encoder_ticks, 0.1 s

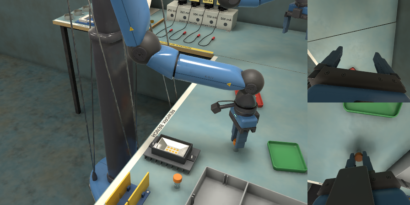R joints -21 8 75 0 -83 -22, 451 -73 41, 0 0 -100, 68 -74 0, 24. L joints 42 23 83 1 -103 -148, 457 548 204, 4 2 -100, 96 -28 4, 94. Torso joints 831. Base. Camera 634 -848 712, -45 69 -57, 83 55 0
1810,2140,2898,2050,1104,1802,24,2523,2309,2992,2056,875,366,94,831,0,0,2048

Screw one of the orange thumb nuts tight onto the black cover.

1811,2139,2898,2050,1105,1802,0,2523,2309,2992,2056,875,367,94,831,0,0,2048
